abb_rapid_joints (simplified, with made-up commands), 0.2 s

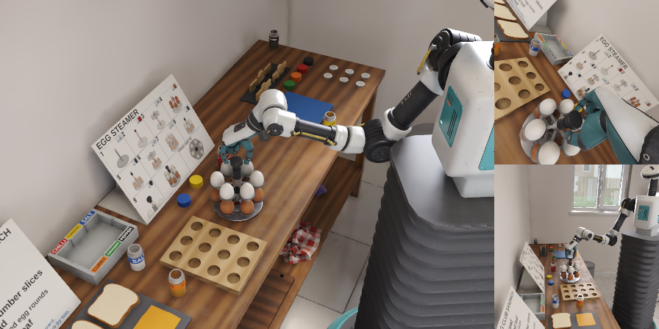R joints 16 10 95 5 -75 7, 527 -304 186, 0 -1 -100, 99 -12 0, 27, tips 14 17 124, 16 76 125, 6 44 73, -10 40 65, -21 39 57. Torso joints 445. Base. Camera 540 918 1268, -3 -74 -67, -100 5 -1
MoveAbsJ [16.1,10.2,95.4,4.9,-74.7,7.2], v10, fine, tool0;
g_MoveTo 27.4;
Set_thumb [14.4,17.2,123.8];
Set_index [15.6,75.7,125.3];
Set_middle [6.2,43.5,73.1];
Set_ring [-9.8,40.3,64.5];
Set_little [-21.4,38.8,57.1];
Set_torso [445.3];
Set_base [0.0,0.0,0.0];

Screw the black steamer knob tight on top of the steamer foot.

MoveAbsJ [17.6,18.2,94.2,28.9,-75.8,-16.5], v500, fine, tool0;
g_MoveTo 27.8;
Set_thumb [14.5,17.1,123.9];
Set_index [15.5,76.2,125.3];
Set_middle [6.2,43.6,73.3];
Set_ring [-9.9,40.2,65.3];
Set_little [-20.9,38.8,59.0];
